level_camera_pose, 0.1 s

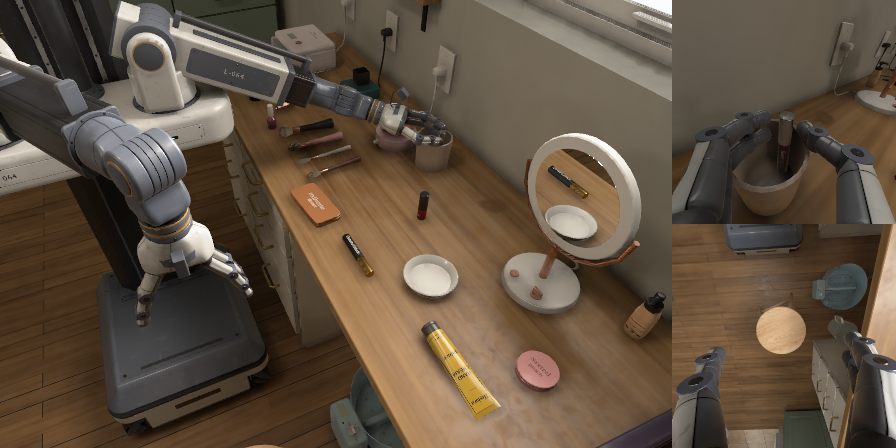R -215 552 419, 0 100 0, 91 0 41, 126, tips 0 -75 146, 12 74 147, -12 74 147. L 241 649 993, 93 24 -27, -27 -1 -96, 27, tips 0 23 145, 12 -22 147, -12 -22 146. Camera 1510, -1 69 72, 100 2 0
R446638355500600500591500541126t500500500i500500500m500500500 L560662498593524473473499404027t500500500i500500500m500500500

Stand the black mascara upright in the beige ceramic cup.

L560660498593524473473499404027
